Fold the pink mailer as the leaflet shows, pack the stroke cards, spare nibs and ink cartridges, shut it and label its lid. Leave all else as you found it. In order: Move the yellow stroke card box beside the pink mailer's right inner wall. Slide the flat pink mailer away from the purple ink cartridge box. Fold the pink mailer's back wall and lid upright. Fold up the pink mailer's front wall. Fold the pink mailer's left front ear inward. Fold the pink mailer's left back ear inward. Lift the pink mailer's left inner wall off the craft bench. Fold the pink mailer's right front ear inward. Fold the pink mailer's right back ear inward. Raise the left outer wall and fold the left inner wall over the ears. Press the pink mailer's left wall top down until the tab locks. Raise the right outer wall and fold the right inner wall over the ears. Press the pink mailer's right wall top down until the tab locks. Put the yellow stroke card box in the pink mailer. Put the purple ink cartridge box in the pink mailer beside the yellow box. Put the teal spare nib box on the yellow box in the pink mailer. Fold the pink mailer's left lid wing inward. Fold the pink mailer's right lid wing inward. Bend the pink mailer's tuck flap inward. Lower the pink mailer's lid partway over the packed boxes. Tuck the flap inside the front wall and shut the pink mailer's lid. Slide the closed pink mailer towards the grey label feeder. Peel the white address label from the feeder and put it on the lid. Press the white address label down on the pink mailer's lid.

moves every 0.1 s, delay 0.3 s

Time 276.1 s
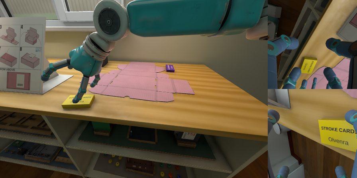C531 R452537317430571510539550423116t500435623i565500623m500565623r435500623e560494296 L405515297508597521409499541055t500534623i535500623m500466623r466500623e357451229 E500531

hold
R501498500
hold
hold
hold
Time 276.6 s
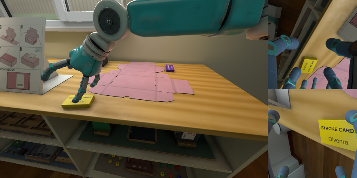C531 R453537317430571510539550423116t500435623i565500623m500565623r435500623e561494296 L405515297508597521409499541055t500534623i535500623m500466623r466500623e357451229 E500531

R491508500t500506500i495500500m500496500r505500500
R483517500
R484520500501500501500m500496500r505500500
R490519500i496500500m500496500r504500500
R495516500t500501500
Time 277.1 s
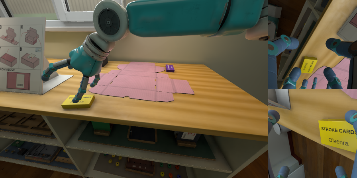C531 R450540317430571510539550422111t500438623i562500623m500563623r438500623e556496295 L405515297508597521409499541055t500534623i535500623m500466623r466500623e357451229 E500531

R497512500t500499500i499500500m500499500r501500500
R499506500t500508501i485500501m500485501r515500501
R500504499t500520500i470500498m500469498r531500498
Rt500500499i503500500m500503500r497500500
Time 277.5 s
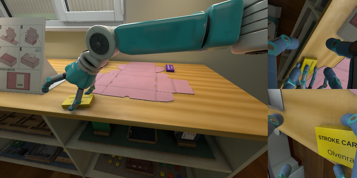C531 R446548318430570511538551423104t500441623i558500623m500558623r442500623e553500292 L405515297508597521409499541055t500534623i535500623m500466623r466500623e357451229 E500531

R499499500500500500500i513500499m500512499
Ri515500498m500514498
Ri513500498m500513498
Rt500499500i513500498m500512498
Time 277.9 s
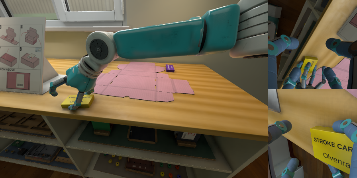C531 R446549318430570511539551423086t500449624i548500624m500549624r454500624e552500292 L405515297508597521409499541055t500534623i535500623m500466623r466500623e357451229 E500531

R502502499i512500498m500512498
Ri512500498
Rt500508500i499500500m500499500r503500500
R503501500t500514500i489500500m500488500r511500499
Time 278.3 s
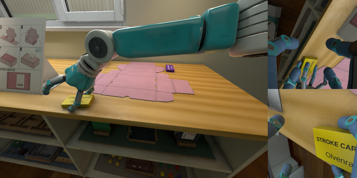C531 R445548318430570511539551423099t500442623i555500623m500555623r442500624e552500292 L405515297508597521409499541055t500534623i535500623m500466623r466500623e357451229 E500531

R503498500i488500500m500487500
R502497500i488500500m500487500r511500500
R502498499t500503500i499500500m500500501r511500500
R502500499t500503500i501500500m500501500r505500500
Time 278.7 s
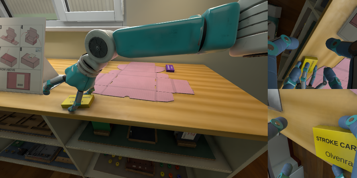C531 R446548318430571511539550423085t500452623i550500623m500550623r449500623e553500292 L405515297508597521409499541055t500534623i535500623m500466623r466500623e357451229 E500531

R502500499t500504500m500501500r505500500
R502500499t500504500r503500500
R502500499t500502500i494500500m500495500r505500500
Rt500503500i490500500m500491500r507500499
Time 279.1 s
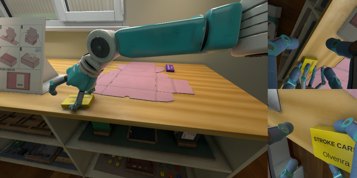C531 R447548318430571511539550423077t500458623i548500623m500549623r459500623e554500293 L405515297508597521409499541055t500534623i535500623m500466623r466500623e357451229 E500531

R501498500r506500499
R506488499t500504499i490500499m500490499r506500499
R513478498500501500500i490500499
R527477501500505500500m500491499
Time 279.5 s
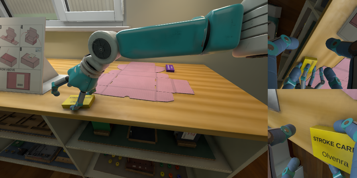C531 R447549317430571511539550423073t500461623i547500623m500547623r463500623e554501293 L405515297508597521409499541055t500534623i535500623m500466623r466500623e357451229 E500531

R540481505500509500500t500501500
R551489511500515500500
R556497515500519500500
R558500515499520500500t500497501i491500500m500491500r493500501
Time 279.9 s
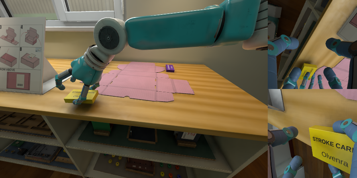C531 R454542318430571513536550422068t500464622i546500623m500546623r468500622e562497295 L405515297508597521409499541055t500534623i535500623m500466623r466500623e357451229 E500531

R559500516499520500500i490500500m500489500
R559500516500521500500i488500500m500488500
R559501515500521500500i487500499m500486499e540509483
R558501516500520500500t500499500i486500499m500485498e538507482
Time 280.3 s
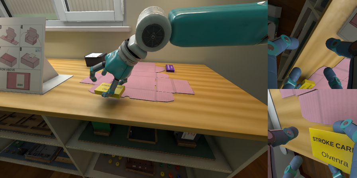C531 R481540325437570533511550414070t500464623i546500623m500546623r466500623e589499293 L405515297508597521409499541055t500534623i535500623m500466623r466500623e357451229 E500531

R558501516500520499500i484500498m500484498e535504482
R559500515500520499500i483500498m500483497
R559500515500520500500i482500498m500482497
R559500515500520500500i480500497m500480497
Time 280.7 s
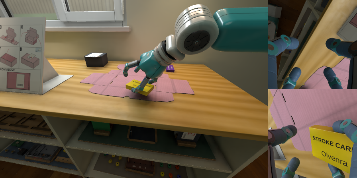C531 R508540334451570551483550415070t500462623i546500624m500545624r462500623e606501285 L405515297508597521409499541055t500534623i535500623m500466623r466500623e357451229 E500531

R558500514500520499500i479500497m500480496
R558500514500520499500i478500496m500478496
R559500514500520500500i477500496m500477496
R559500514500521500500i475500495m500476495
